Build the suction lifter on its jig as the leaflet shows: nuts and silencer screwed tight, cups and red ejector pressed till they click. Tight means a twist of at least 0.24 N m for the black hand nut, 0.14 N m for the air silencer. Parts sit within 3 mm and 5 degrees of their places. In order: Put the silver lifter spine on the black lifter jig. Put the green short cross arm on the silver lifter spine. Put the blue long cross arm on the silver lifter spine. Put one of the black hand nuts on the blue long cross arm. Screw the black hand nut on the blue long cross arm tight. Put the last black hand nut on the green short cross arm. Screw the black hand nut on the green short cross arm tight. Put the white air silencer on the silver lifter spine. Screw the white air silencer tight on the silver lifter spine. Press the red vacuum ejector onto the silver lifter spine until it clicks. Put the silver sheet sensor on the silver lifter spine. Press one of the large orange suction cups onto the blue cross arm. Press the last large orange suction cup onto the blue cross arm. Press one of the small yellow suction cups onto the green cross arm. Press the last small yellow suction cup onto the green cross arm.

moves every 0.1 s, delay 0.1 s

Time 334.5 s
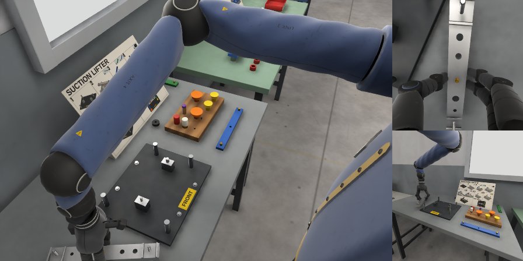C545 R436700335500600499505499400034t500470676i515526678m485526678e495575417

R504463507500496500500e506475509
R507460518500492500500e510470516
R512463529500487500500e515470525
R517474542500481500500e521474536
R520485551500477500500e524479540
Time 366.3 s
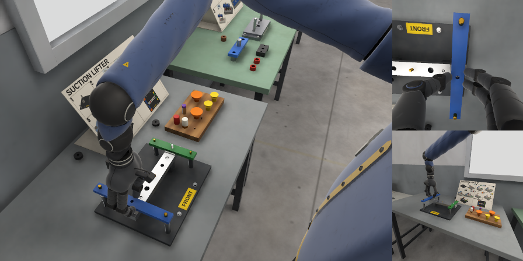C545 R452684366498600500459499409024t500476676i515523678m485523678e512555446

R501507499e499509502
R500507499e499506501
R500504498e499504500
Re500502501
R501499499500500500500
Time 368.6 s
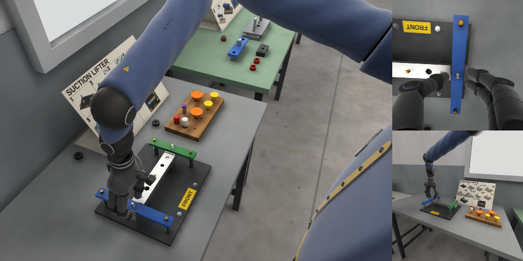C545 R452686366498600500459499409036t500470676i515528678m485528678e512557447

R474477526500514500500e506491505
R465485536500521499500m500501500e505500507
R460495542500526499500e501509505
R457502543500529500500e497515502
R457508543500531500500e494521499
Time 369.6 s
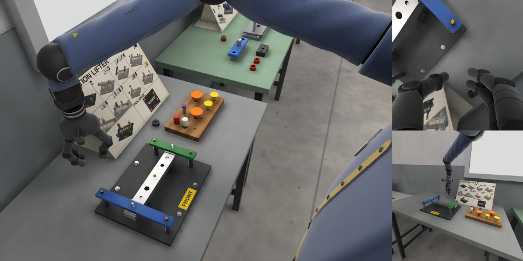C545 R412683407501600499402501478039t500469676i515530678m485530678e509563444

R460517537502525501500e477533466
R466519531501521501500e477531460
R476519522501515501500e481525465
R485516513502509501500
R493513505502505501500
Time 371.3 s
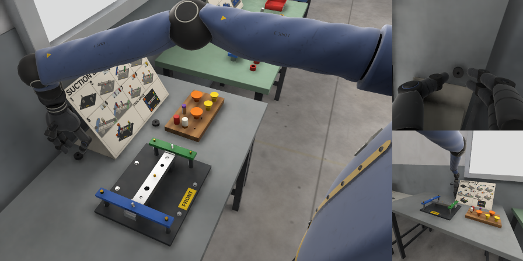C545 R390697428501600500404501526039t500469676i515530678m485530678e497582424

hold
R503507499
R503514500501500501500t500506499i500496499m500495499
R503517501t500502500i500498500m500497500
R502514500t500504499i500497499m500496499
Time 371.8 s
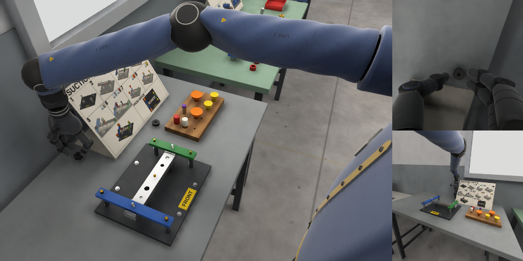C545 R390702428500600500404500526034t500472676i515529677m485528678e497584425

R501512499t500511497i500491498m500491498
R501509498t500501500i500500501m500499500
R501504499t500505499i500496500m500496499
Rt500494503i500503502m500504502
Rt500494502
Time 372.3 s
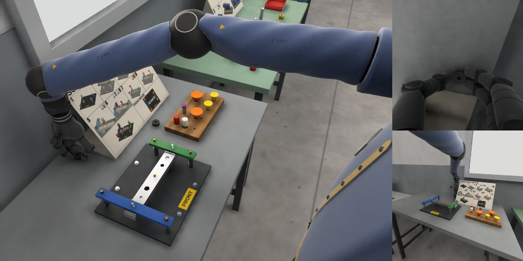C545 R390707429500600500404500526025t500477675i515524677m485523677e497588424

R502499499t500496502i500498501m500503501
Rt500499500i500495500m500501500
hold
Ri500495500
Rt500509497i500495498m500493498
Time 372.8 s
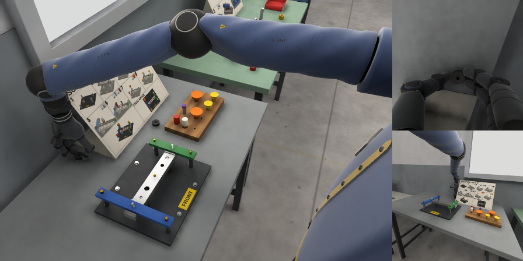C545 R391707429500600501404500526028t500473676i515521678m485526678e497588424

Rt500519494i500488496m500486496
Rt500525490i500483493m500481494
Rt500518493i500484494m500488496
R502498499t500518492i500483493m500487495
R502493499
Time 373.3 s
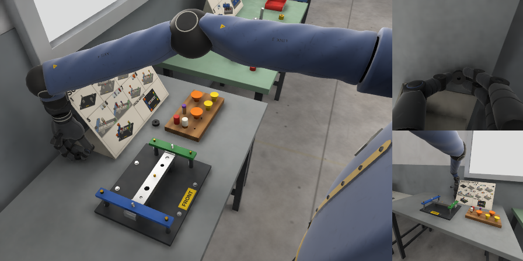C545 R391707429500600500404499526020t500478675i515520678m485521677e497588425

R501488499t500519492i500482493
R501484499m500486495
R502483498
R502488499t500520492i500481493
hold
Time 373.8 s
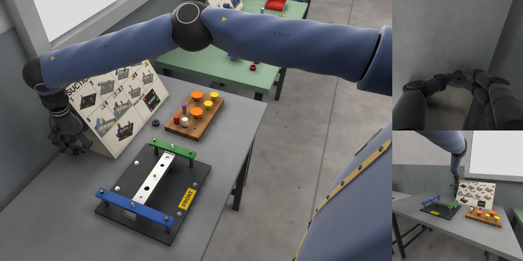C545 R391700428499600501404499526020t500478675i515520677m485521677e498584426

hold
hold
R506497494500494500500
R511494490500487500500
R517491486500477500500e507480513
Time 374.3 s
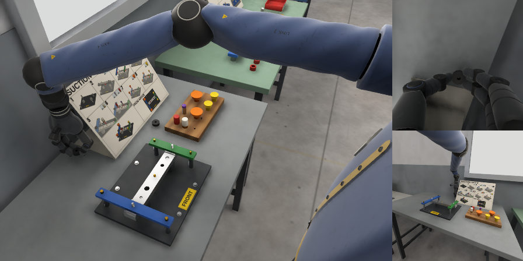C545 R392700427500600501402500520020t500478675i515520677m485521677e498583427

R522490481500469500500e508474513
R524489479500464500500e508475512
R523489480500460500500e507473508
R522491480500458499500e506474503
R521490481500459499500e504475499
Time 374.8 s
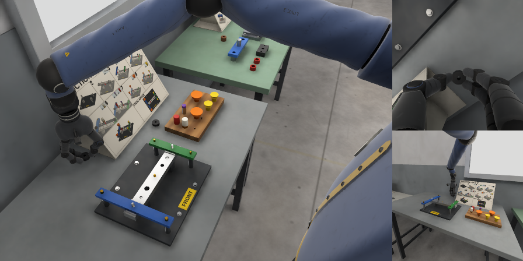C545 R404695417499600501410500456020t500478675i515520677m485521677e504567436

R520490481499459499500e505483503
R519490483499460499500e505487504
R518491483500460499500
R518492483500459499500e503487499
R517491483500459499500e503490500
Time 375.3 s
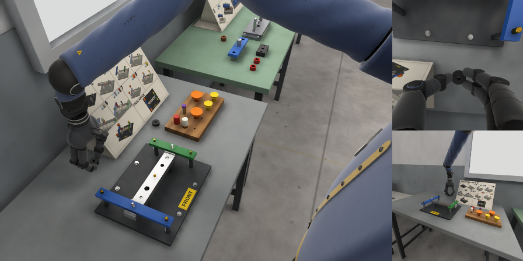C545 R414691408499600501468501405020t500478675i515520677m485521677e508553438

R518492483500459499500
R518492484500459499500e502484495
R517491484500460499500e503490499
R517491484500459499500
R517492484500459499500e502489497
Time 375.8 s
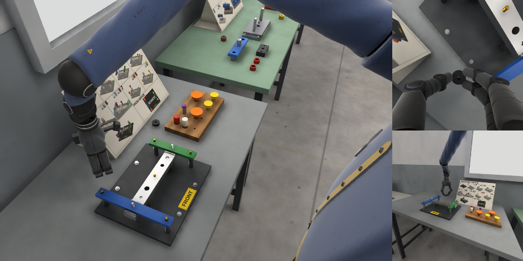C545 R424687400500600501546501411020t500478675i515520677m485521677e511544438

R517492483500460499500e502491498
R517492484500460499500
R517492483500459498500e502486492
R518491483500459498500e502491497
R518491482500459499500
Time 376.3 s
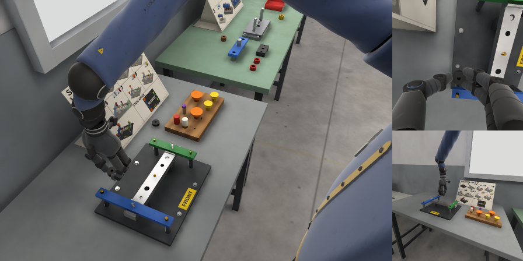C545 R433683391500600502595500470020t500478675i515520677m485521677e513535435

R518491483500459499500
R520491482500459498500e502484489
R520491481499459498500e503492497
R521491480499459498500e503488494
R522491480500460499500
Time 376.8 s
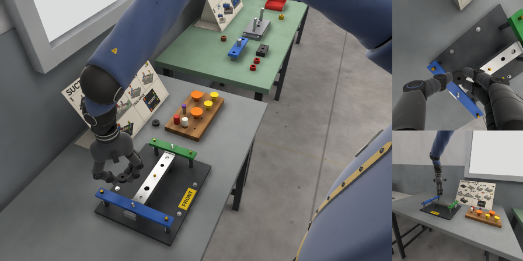C545 R444678382501600502588498547020t500478675i515520677m485521677e515526431

R523491478500461499500
R523493478500464498500e502493496
R519497482500471499500e500503502
R513502488499480499500
R508504493500489499500
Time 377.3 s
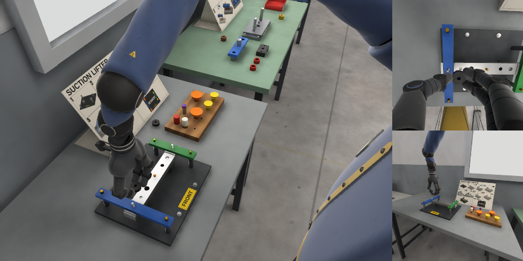C545 R455676372500600504544496590020t500478675i515520677m485521677e517519427

R502504497
R500503498
R500502498
hold
R501499499
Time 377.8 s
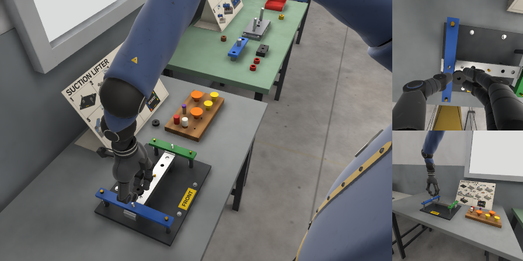C545 R457678371501600504535496593020t500478675i515520677m485521677e516519425

hold
hold
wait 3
R499499499
hold
hold
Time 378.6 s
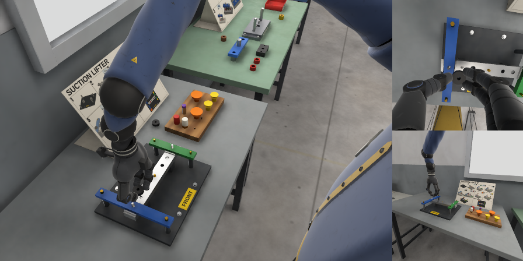C545 R456678371501600504535496593020t500478675i515520677m485521677e516519425

hold
R495501492
R490503486e490515497
R490505486501500501500e489520501
R492506490e491518502
R495506494
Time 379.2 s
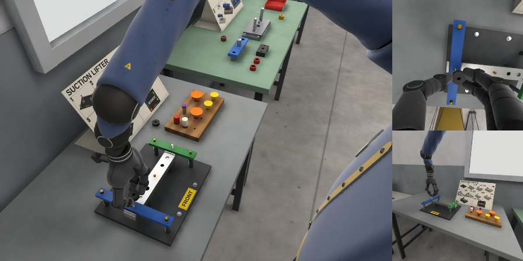C545 R453680367501600504536496593020t500478675i515520677m485521677e513524424

R499507497
R501507498
R501508498
R500508499
R500507499
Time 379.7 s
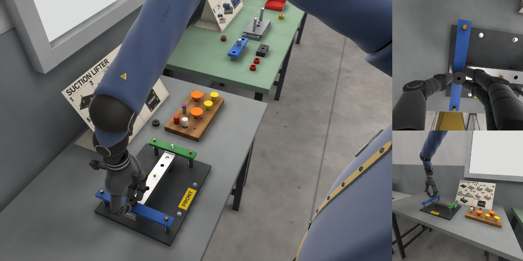C545 R452684365500600504536496593020t500478675i515520677m485521677e510529424

R500503499
Rt500518493i500480492m500485495
hold
hold
R499501499500509500500
R499500499500521500500
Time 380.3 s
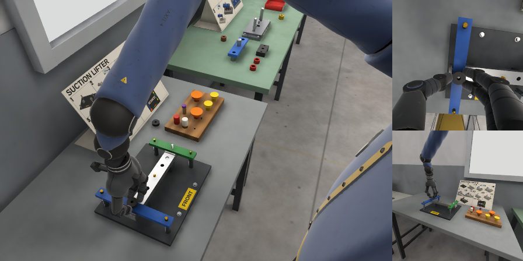C545 R452686365500600505536496593020t500478675i515520677m485521677e509530424

R498500499500535500500
R498501499500546500500
R498501500500551500500e499523517
R498500500501552500500
R498501501501552500500
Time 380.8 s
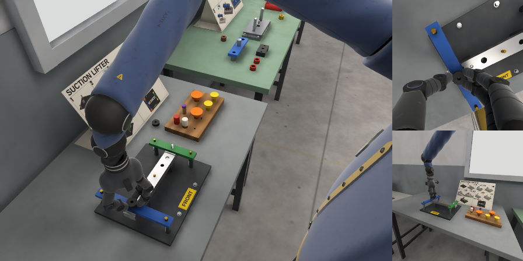C545 R451686366502600503582496558020t500478675i515520677m485521677e509539431

R499501501500551500500
R499500501500550500500e502524517
R499501501500549500500
R500501501501550500500
R500500502501551499500e503524515
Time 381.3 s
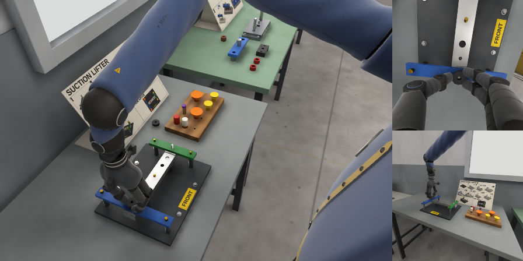C545 R451686366504600499590496457020t500478675i515520677m485521677e510552441

R500501501500550499500
R501501501500549500500
R502500501500549500500e505520513
R502501501500549500500
R502501500501548500500
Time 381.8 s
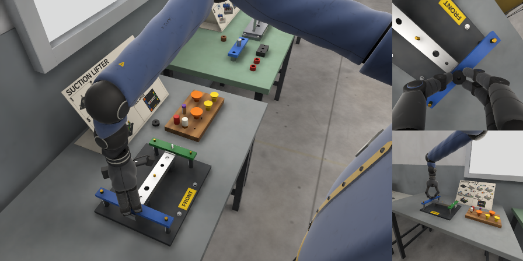C545 R452686367502600496518495402020t500478675i515520677m485521677e513563450

R502500500501548499500
R502500500500547499500e503516507
R502501499500546500500
R502501499500546500500
R502500499500546500500
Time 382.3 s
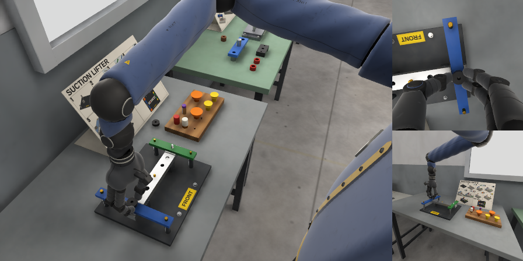C545 R452686367498600496434495425020t500478675i515520677m485520677e515572455

R502501498500545499500t500515494i500484493m500488495e499510499
R501501498500542499500t500506498i500494498m500495498e497496495
R501500498501537499500t500499500i500501500m500501500
R501500498501523499500t500498500i500502500m500502500
R501499499500508498500t500497500i500503500m500503500
